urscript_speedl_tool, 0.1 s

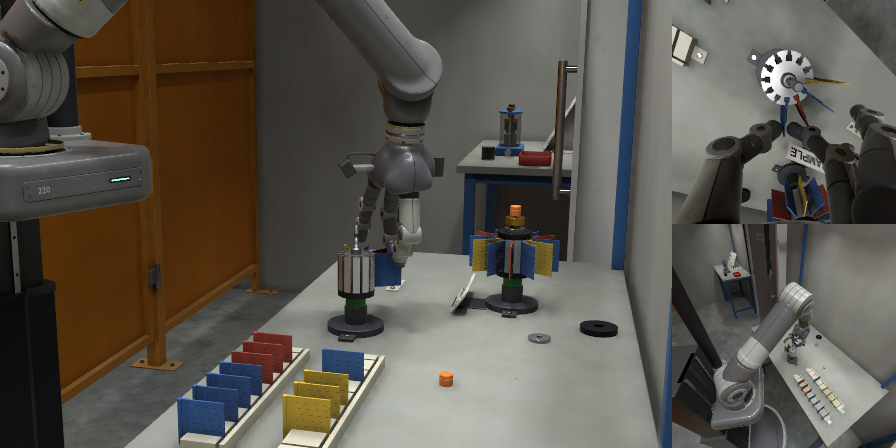R 96 311 1339, -4 99 12, -25 -13 96, 5, tips 0 -15 175, 30 95 176, 0 14 178, -30 94 176. Base. Camera 1296, 0 20 98, 100 0 0

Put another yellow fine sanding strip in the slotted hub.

speedl(in_tool([0.000, 0.010, -0.068, 0.00, 0.00, 0.00]), a=5)
rq_move(236)
set_thumb([0.000, -0.021, 0.000])
set_index([0.000, 0.076, -0.041])
set_middle([0.000, 0.012, 0.000])
set_ring([0.000, 0.076, -0.041])
set_base([0.000, 0.000, 0.00])
